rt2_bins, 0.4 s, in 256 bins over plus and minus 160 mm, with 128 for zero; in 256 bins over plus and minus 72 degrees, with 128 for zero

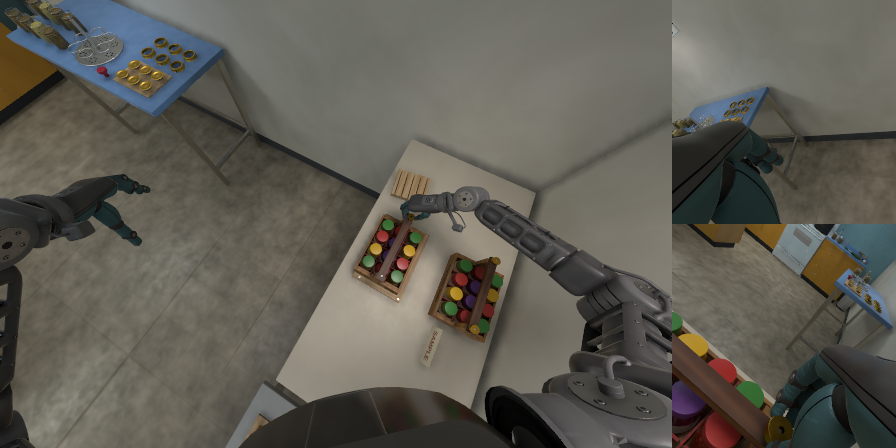R 464 -337 956, 0 0 -100, 53 85 0, 19, tips 15 30 124, 24 63 125, 7 64 125, -10 43 55. L 460 363 1289, 0 0 -100, -100 0 0, 96, tips 15 12 123, 21 -106 124, 4 -106 125, -13 -107 122. Base. Camera 213 -10 1721, 33 -6 -94, -18 -98 0

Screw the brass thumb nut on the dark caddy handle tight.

0 128 129 128 129 129 76 243 128 128 128 128 128 128 128 128 128 128 128 128 128 128 128 128 128 128 0 128 128 128 128 128 128 128 128 128 128 128 128 128 128 128
